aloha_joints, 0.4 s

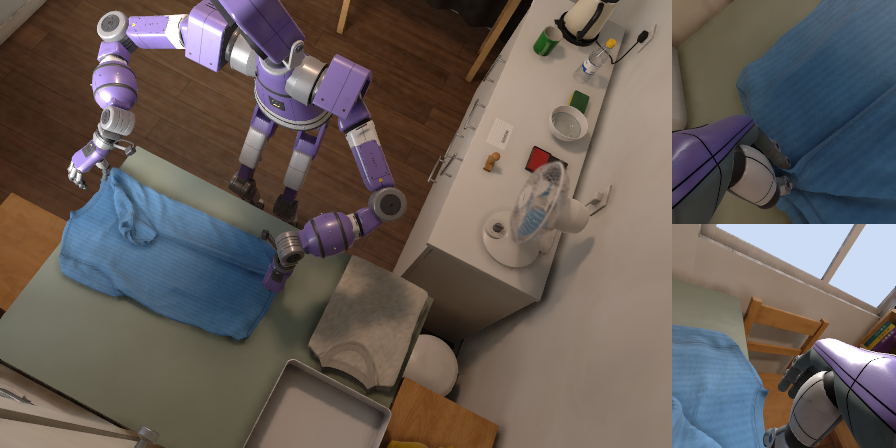R joints 39 69 -30 119 26 -72 80, 483 -358 923, 15 4 -99, 83 -56 10, 45, tips 15 17 125, 21 77 125, 4 77 125, -12 77 122. L joints 77 55 -75 101 58 -70 48, 459 233 834, -40 0 -91, -91 1 40, 0, tips 15 -48 121, 22 -58 126, 4 -55 125, -12 -49 121. Torso joints 463. Base. Camera 957 378 2426, -42 -3 -91, -42 89 16
[1.340, 0.952, -1.309, 1.758, 1.008, -1.230, 0.831, 0.00, 0.015, -0.048, 0.121, 0.022, -0.058, 0.126, 0.004, -0.055, 0.125, -0.012, -0.049, 0.121, 0.677, 1.197, -0.519, 2.083, 0.459, -1.264, 1.401, 0.47, 0.015, 0.017, 0.125, 0.021, 0.077, 0.125, 0.004, 0.077, 0.125, -0.012, 0.077, 0.122, 0.463, 0.000, 0.000, 0.000]

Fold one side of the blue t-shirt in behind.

[1.338, 0.951, -1.310, 1.755, 1.008, -1.228, 0.830, 0.00, 0.019, -0.072, 0.108, 0.019, -0.035, 0.116, 0.005, -0.046, 0.120, -0.012, -0.049, 0.121, 0.997, 1.049, -0.815, 2.042, 0.492, -1.452, 1.488, 0.47, 0.015, 0.017, 0.125, 0.021, 0.077, 0.125, 0.004, 0.077, 0.126, -0.012, 0.077, 0.122, 0.463, 0.000, 0.000, 0.000]
